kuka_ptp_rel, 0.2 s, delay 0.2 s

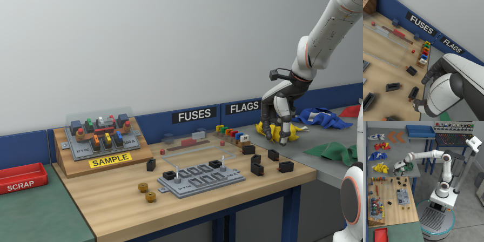R joints 87 6 112 15 38 -50, 160 -553 76, -1 5 -100, 44 -90 -5, 30, tips 21 30 177, 21 102 178, 9 62 105, -14 57 94, -31 56 85. Torso joints 402. Base. Camera 310 536 415, 12 -96 -26, -99 -12 -2

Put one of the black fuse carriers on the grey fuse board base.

PTP_REL {A1 -0.08, A2 0.51, A3 0.37, A4 0.38, A5 -1.09, A6 0.88}
GRIP(30.2)
